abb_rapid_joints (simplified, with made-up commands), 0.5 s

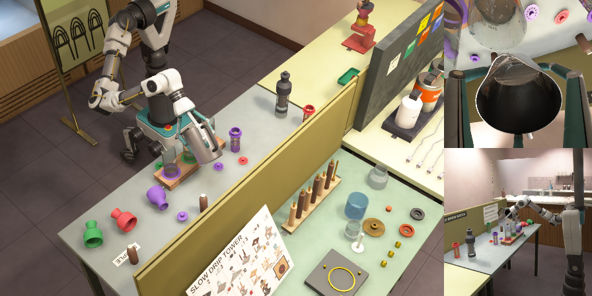R joints 48 52 -14 102 -139 83 158, 735 -395 196, 74 -13 -66, 56 65 51, 96, tips 0 -54 199, 48 26 199, -46 28 200. Torso joints 265. Base. Camera 1650 -1283 1546, -46 50 -73, 74 67 -1
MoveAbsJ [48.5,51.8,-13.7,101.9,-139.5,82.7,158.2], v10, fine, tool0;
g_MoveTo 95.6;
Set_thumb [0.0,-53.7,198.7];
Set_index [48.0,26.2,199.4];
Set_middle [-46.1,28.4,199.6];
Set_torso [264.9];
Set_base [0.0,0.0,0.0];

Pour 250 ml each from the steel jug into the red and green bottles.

MoveAbsJ [48.5,51.9,-13.7,102.1,-139.5,82.9,158.3], v10, fine, tool0;
g_MoveTo 80.8;
Set_thumb [0.0,-19.8,193.8];
Set_index [3.5,2.5,189.5];
Set_middle [-3.7,2.7,189.4];
Set_base [0.1,0.1,0.0];
